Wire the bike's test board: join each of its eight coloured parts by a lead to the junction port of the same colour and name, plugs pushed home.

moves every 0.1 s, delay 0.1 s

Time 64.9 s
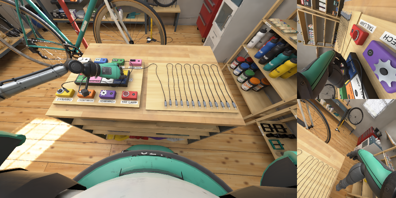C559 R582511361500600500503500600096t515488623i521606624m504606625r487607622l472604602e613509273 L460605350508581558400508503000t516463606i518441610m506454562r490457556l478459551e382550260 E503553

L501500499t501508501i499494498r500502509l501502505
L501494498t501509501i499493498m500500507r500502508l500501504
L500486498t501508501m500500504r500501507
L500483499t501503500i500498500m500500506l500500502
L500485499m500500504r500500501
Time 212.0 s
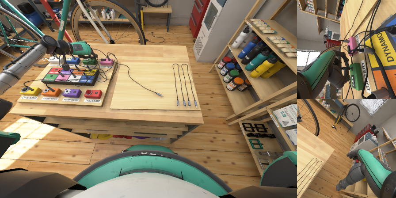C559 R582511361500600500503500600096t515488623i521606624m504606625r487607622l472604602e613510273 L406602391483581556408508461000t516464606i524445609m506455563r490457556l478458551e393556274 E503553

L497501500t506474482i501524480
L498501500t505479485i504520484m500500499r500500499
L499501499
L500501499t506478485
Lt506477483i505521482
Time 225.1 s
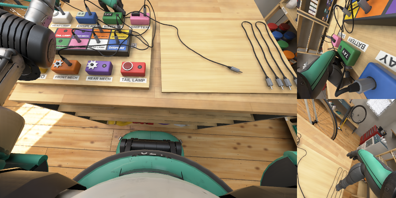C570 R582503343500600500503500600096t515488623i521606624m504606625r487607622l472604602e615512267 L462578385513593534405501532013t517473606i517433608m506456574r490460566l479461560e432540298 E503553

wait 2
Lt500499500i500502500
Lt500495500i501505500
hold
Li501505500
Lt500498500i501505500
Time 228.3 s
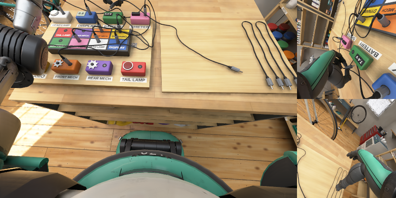C570 R582503343500600500503500600096t515488623i521606624m504606625r487607622l472604602e616512267 L463564384507590542402499519002t518465606i519442608m506455565r490457557l478459552e424545294 E503553

L503488495503496499500
Lt500497499l501500501
hold
L500500500
hold
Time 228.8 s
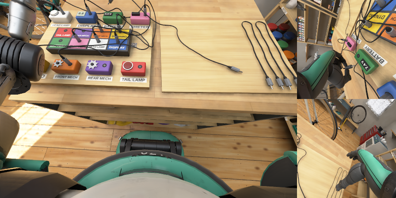C570 R582502343500600501503499600096t515488623i521606624m504606625r487607622l472604602e616512267 L464559382505588546401500512002t518465606i519442608m506455565r490458558l478459553e421547292 E503553

hold
hold
R500498499 L500501500
R500495499e499495499 Le501496498
R500491499e499491498 L500501500e502492496
R500487498e499488497 Le502489495
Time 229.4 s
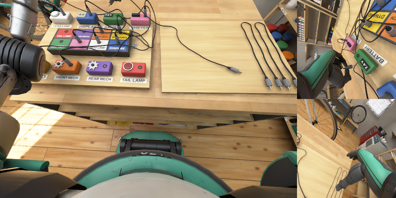C569 R582502343500600500503500600096t515488623i521606624m504606625r487607622l472604602e616513268 L464560383506588546401500513002t518465606i519442608m506455565r490458558l478459553e421548293 E503553

R500487498e498486497 Le503489495
R499485499e498483496 Le504487494
R499483500e498480495 L500502500e505484493
R500481500e498479494 Le506481493
R501480499e498478494 Le506480493
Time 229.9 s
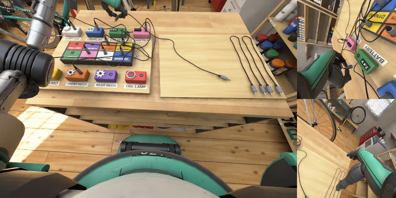C566 R582504348500600501503499600096t515488623i521606624m504606625r487607622l472604602e615515271 L464571388506588546401500513002t518465606i519442608m506455565r490458558l478459553e423552295 E503553

R500480499e498477494 Le507480493
R500480500e498477495 Le508479494
R500480501e497477495 L500500500e508477494
R500481501e498477495 L499500499e509477495
R500482500e498478495 Le510477496
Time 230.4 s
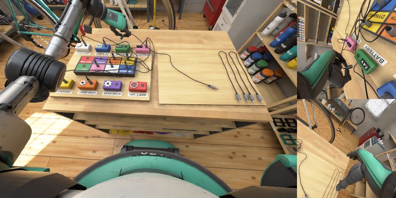C563 R582507354500600500503500600096t515488623i521606624m504606625r487607622l472604602e613516274 L465586394506588546401500512002t518465606i519442608m506455565r490458558l478459553e427554298 E503553

R500483500e498480496 Le509478497
R500485501e498483497 L500500500e509481498
R500488501e498485497 Le508483499
R500490501e499488498 L500498500e507485499
R500492500e499491499 Le506488499
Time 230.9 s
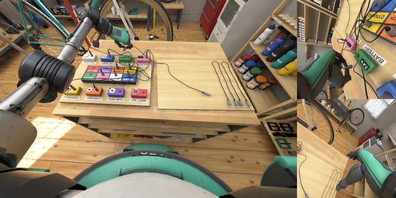C560 R583510359500600500503500600096t515488623i521606624m504606625r487607622l472604602e612516277 L465596399506589546401500512002t518465606i519442608m506455565r490458558l478459553e433553300 E503553

R500494500e499494499
R500498500
hold
hold
hold
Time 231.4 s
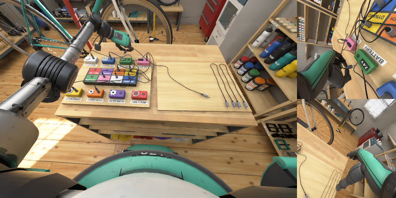C560 R583511360500600500503500600096t515488623i521606624m504606625r487607622l472604602e612516277 L465599400506588546401500512002t518465606i519442608m506455565r490458558l478459553e434552301 E503553

hold
L501494499500499500500
L502489498500498500500
L504482495500496500500
L506476493500495499500
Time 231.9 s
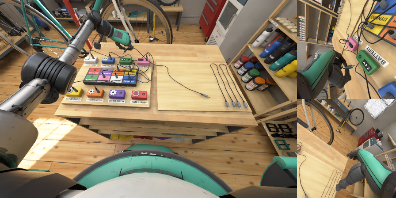C560 R583511360500600500503500600096t515488623i521606624m504606625r487607622l472604602e612516277 L465595399505589546401500510002t518465606i519442608m506455565r490458558l478459553e433553300 E503553

L510477488500494499500
L514481484500493500500
L521488479499493500500
L527492474499493499500
L529494471499493499500
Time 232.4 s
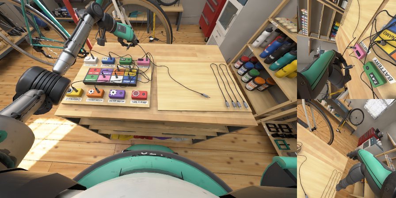C560 R583511360500600500503500600096t515488623i521606624m504606625r487607622l472604602e612516277 L473586391499589546400500498002t518465606i519442608m506455565r490458558l478459553e425560295 E503553

L529494471498494500500t500496498i501505497m500500499r500499499l500500499e492510492
L529495472498494500500t500495498i501506497e495507494
L529497472498494499500t500494498m500500498r500499498
L529499473498494499500t500495498l500500499
L529504473498494499500t500496499i500505498
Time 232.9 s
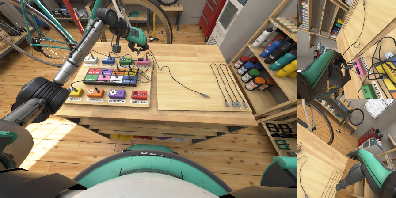C560 R583511360500600500503500600096t515488623i521606624m504606625r487607622l472604602e612516277 L489584376494590543401500485001t518465606i519443608m507455564r490457557l478459552e422567291 E503553

L529505473498495499500t501495498i501505497
L529505472498496499500t500497499i501504498
L529504473498495499500t500496498i501505497
L528506473497495500500i501504498m500500501
L528506473498495500500
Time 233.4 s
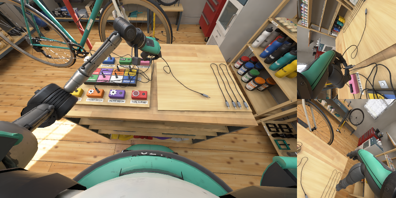C560 R583511360500600500503500600096t515488623i521606624m504606625r487607622l472604602e612516277 L505587361491592539403501475001t518465606i519443608m507455563r490457556l478459551e426572288 E503553

L528507473498495500500r500500501l501500501
L526509474498496499500
L521512477498497499500t500497499
L517517478498497499500
L516520478498497499500
